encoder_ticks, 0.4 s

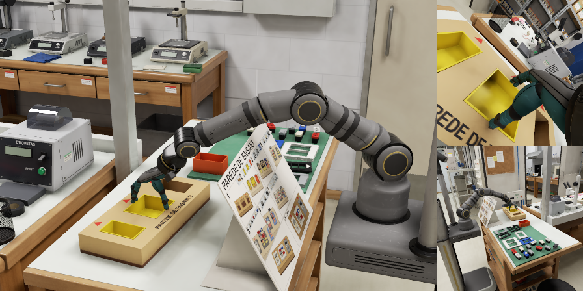R joints -26 48 -11 69 -16 30 38, 648 177 65, 2 0 -100, 100 -8 2, 81, tips 13 -10 103, 18 88 104, 4 89 105. Torso joints 586. Base. Camera 29 1428 793, 30 -88 -38, -95 -32 0
1750,2596,1928,2828,1869,2389,2476,81,13,-10,103,18,88,104,4,89,105,586,0,0,2048

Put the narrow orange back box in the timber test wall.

1847,2512,1972,2919,1895,2367,2370,81,13,-24,96,18,102,96,3,103,97,586,0,0,2048
